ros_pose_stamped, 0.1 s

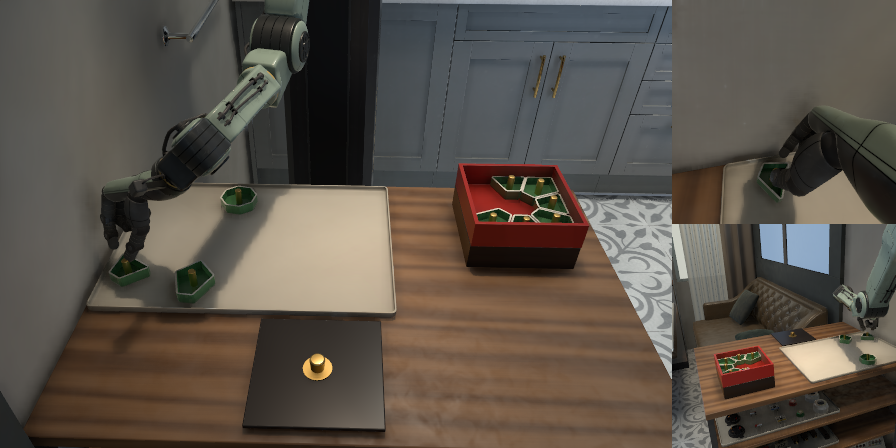R 664 -239 70, 27 -22 -94, -49 -87 7, 11, tips 20 35 149, 21 77 151, 8 53 89, -13 48 79. Camera 1348 238 707, -78 -12 -62, -15 99 0
pose: {position: {x: 0.6642, y: -0.2394, z: 0.0696}, orientation: {x: 0.954, y: -0.243, z: 0.161, w: 0.075}}
gripper: {position: 0.0110}
thumb: {thumb_x: 0.0196, thumb_y: 0.0349, thumb_z: 0.1489}
index: {index_x: 0.0208, index_y: 0.0774, index_z: 0.1506}
middle: {middle_x: 0.0078, middle_y: 0.0526, middle_z: 0.0893}
ring: {ring_x: -0.0133, ring_y: 0.0484, ring_z: 0.0793}

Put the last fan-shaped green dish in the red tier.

pose: {position: {x: 0.6652, y: -0.2393, z: 0.0635}, orientation: {x: 0.954, y: -0.243, z: 0.161, w: 0.075}}
gripper: {position: 0.0112}
thumb: {thumb_x: 0.0196, thumb_y: 0.0346, thumb_z: 0.1490}
index: {index_x: 0.0207, index_y: 0.0775, index_z: 0.1506}
middle: {middle_x: 0.0082, middle_y: 0.0528, middle_z: 0.0891}
ring: {ring_x: -0.0133, ring_y: 0.0480, ring_z: 0.0793}
